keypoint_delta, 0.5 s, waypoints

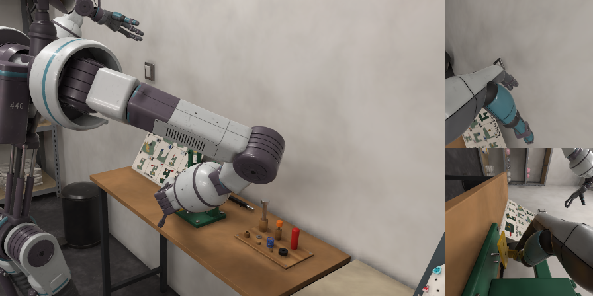R -96 747 1583, 57 46 68, -63 -28 72, 0, tips 22 47 153, 25 66 155, 9 56 78. L -365 192 2080, 96 27 -9, 4 -44 -90, 119, tips 21 14 152, 30 -130 154, 6 -130 154. Base. Camera 837, 2 33 94, 100 -5 0

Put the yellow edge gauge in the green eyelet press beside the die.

R515500522505507490504511490t501515495i502485494m500500500 L500500500499499499500499500t500500500 B500501500
